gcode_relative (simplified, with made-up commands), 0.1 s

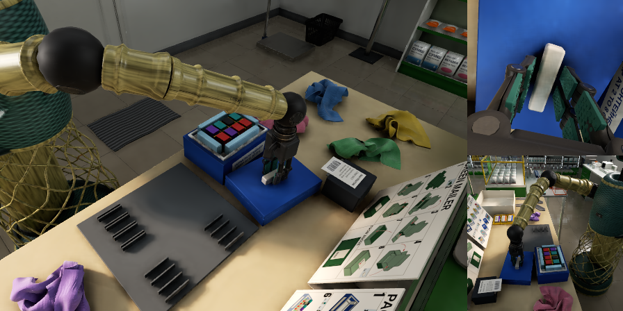R 950 -14 75, 0 0 -100, -79 61 0, 36. Base. Camera 968 -676 756, -16 70 -69, 96 28 6

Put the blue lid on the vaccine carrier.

G91 G1 X0.0 Y0.0 Z0.0 A0.0 B0.0 C0.0 S11.9
